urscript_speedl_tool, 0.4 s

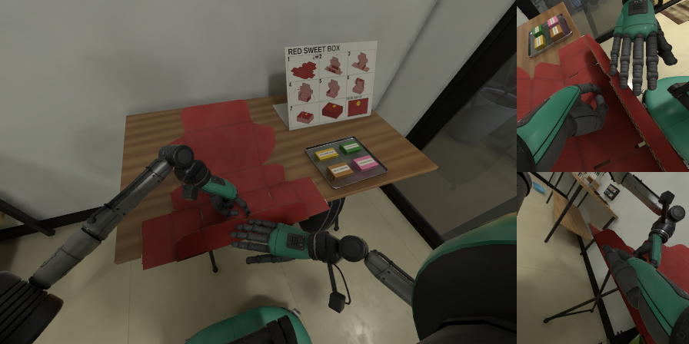R 53 553 174, -34 93 13, -91 -36 19, 29, tips 55 104 74, 27 144 97, 4 153 102, -17 145 97, -37 123 85. L -69 530 268, -6 95 -30, -94 -16 -30, 0, tips 33 -78 94, 26 -119 117, 5 -40 64, -10 -37 59, -22 -37 54. Base. Head -20 41. Camera 1245, 5 77 63, 100 -6 0

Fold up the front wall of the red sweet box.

speedl(in_tool([0.029, -0.011, -0.025, 0.00, 0.02, -0.01]), a=5) # right
rq_move(178) # right
set_thumb([0.000, 0.000, 0.000]) # right
set_index([0.000, 0.000, 0.000]) # right
set_middle([0.000, 0.000, 0.000]) # right
set_ring([-0.002, 0.001, 0.000]) # right
set_little([-0.006, 0.001, -0.003]) # right
speedl(in_tool([0.000, 0.000, 0.000, 0.00, 0.00, 0.00]), a=5) # left
rq_move(255) # left
set_thumb([0.000, 0.000, 0.000]) # left
set_index([0.005, 0.013, 0.005]) # left
set_middle([0.000, 0.000, 0.000]) # left
set_ring([0.000, 0.000, 0.000]) # left
set_little([0.000, 0.000, 0.000]) # left
set_base([0.000, 0.000, 0.000])
set_head([0.00, 0.00])
